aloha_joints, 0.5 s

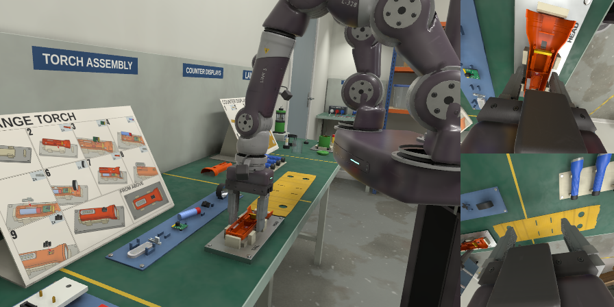R joints 24 6 23 119 -1 32 1, 334 -311 179, 0 -1 -100, -40 -92 1, 94. L joints -22 32 28 107 -11 14 -81, 376 73 40, 1 5 -100, -92 40 1, 56. Torso joints 731. Base. Camera 408 771 350, 2 -98 -22, -100 -3 5
[-0.382, 0.559, 0.482, 1.863, -0.198, 0.246, -1.407, 0.59, 0.413, 0.103, 0.405, 2.072, -0.012, 0.556, 0.011, 1.00, 0.731, 0.000, 0.000, 0.000]

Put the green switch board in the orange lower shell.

[-0.339, 0.639, 0.374, 1.676, -0.064, 0.474, -1.049, 0.26, 0.413, 0.104, 0.405, 2.071, -0.012, 0.557, 0.011, 1.00, 0.731, 0.000, 0.000, 0.000]
